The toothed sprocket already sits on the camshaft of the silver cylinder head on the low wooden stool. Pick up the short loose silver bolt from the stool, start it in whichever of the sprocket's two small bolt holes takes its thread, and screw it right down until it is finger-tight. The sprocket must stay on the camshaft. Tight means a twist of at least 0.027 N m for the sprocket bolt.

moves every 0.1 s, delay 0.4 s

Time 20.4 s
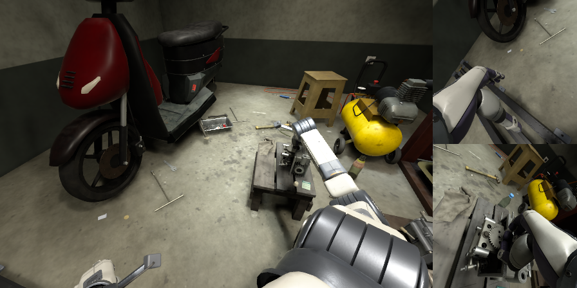C536 R596638423505600508553491585000t518535606i519553607m506545564r490542557l478541552e591607317 L441638287500600500569500427096t515512623i521394624m504394625r487393622l472396602e459644207

hold
R500500500
R500499500
R499499500
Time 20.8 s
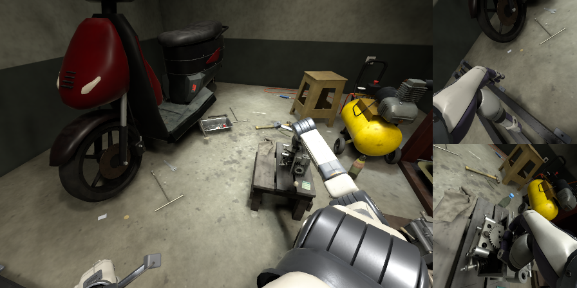C536 R596638423505600508553491584000t518535606i519553607m506545564r490542557l478541552e591607317 L441638287500600500569500427096t515512623i521394624m504394625r487393622l472396602e459644207

R498499499
hold
R500501499
R500502500
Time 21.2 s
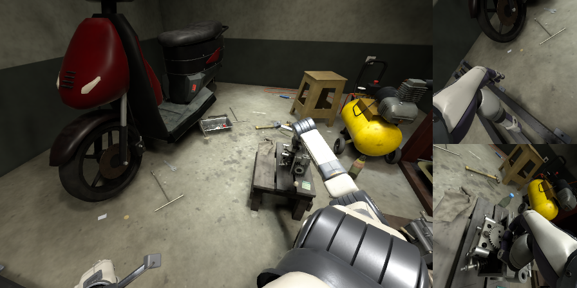C536 R596638423505600508553491584000t518535606i519553607m506545564r490542557l478541552e591607317 L441638287500600500569500427096t515512623i521394624m504394625r487393622l472396602e459644207

R500503500
hold
hold
R500500500
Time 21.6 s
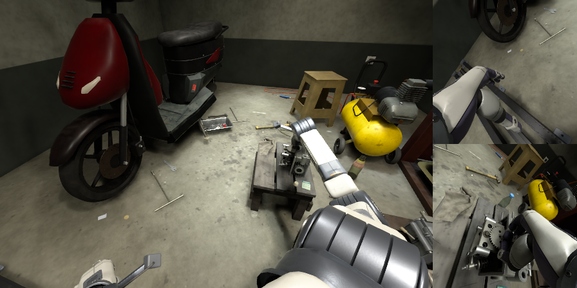C536 R595638423505600508553491584000t518535606i519553607m506545564r490542557l478541552e591607317 L441638287500600500569500427096t515512623i521394624m504394625r487393622l472396602e459644207

R500499500
R500499501
hold
R500500501
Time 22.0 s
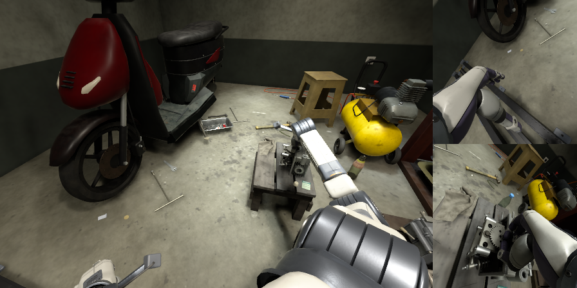C536 R595638423505600508553491584000t518535606i519553607m506545564r490542557l478541552e590608317 L441638287500600500569500427096t515512623i521394624m504394625r487393622l472396602e459644207

R500501501
R499502501
R499502500
hold
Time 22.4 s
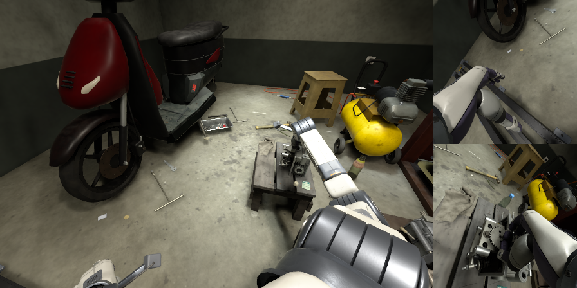C536 R595638423505600508553491584000t518535606i519553607m506545564r490542557l478541552e590607317 L441638287500600500569500427096t515512623i521394624m504394625r487393622l472396602e459643207

hold
R500502500
hold
hold
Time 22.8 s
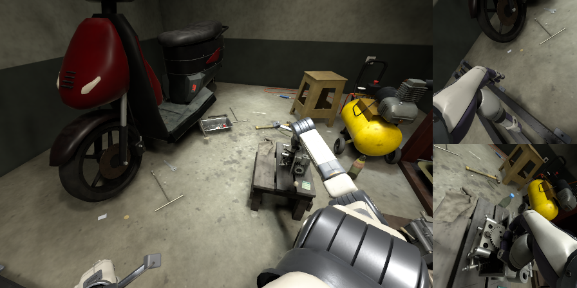C536 R595638423505600508553491584000t518535606i519553607m506545564r490542557l478541552e590607317 L441638287500600500569500427096t515512623i521394624m504394625r487393622l472396602e459644207

R500500500
R501499500
R501498499
R502499499
